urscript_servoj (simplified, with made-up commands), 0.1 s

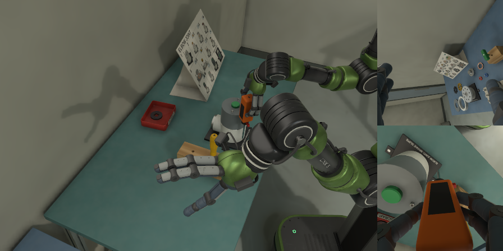R joints -11 -4 114 -36 -90 -102, 487 -203 1048, 18 10 -98, -35 94 3, 35, tips 0 -25 144, 12 28 147, -12 27 147. L joints 15 30 111 0 -109 0, 718 391 1362, 92 25 -32, -31 -8 -95, 126, tips 0 75 145, 12 -74 147, -12 -74 147. Torso joints 827. Base. Camera 696 751 1888, 1 -72 -70, -100 -1 0
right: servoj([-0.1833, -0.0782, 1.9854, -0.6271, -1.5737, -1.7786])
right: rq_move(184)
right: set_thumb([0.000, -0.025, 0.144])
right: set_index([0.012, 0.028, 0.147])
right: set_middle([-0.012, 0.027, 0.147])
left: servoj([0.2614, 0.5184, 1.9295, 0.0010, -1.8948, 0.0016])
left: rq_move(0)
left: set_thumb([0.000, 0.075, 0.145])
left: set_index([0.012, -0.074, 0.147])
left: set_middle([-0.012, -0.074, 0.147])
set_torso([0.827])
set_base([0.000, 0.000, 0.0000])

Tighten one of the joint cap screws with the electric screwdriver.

right: servoj([-0.2020, -0.0483, 2.0913, -0.6381, -1.6921, -1.8450])
right: rq_move(214)
right: set_thumb([0.000, 0.010, 0.127])
right: set_index([0.012, -0.005, 0.133])
right: set_middle([-0.012, -0.005, 0.133])
left: servoj([0.2619, 0.5177, 1.9306, 0.0014, -1.8950, 0.0012])
set_base([0.000, 0.000, -0.0004])
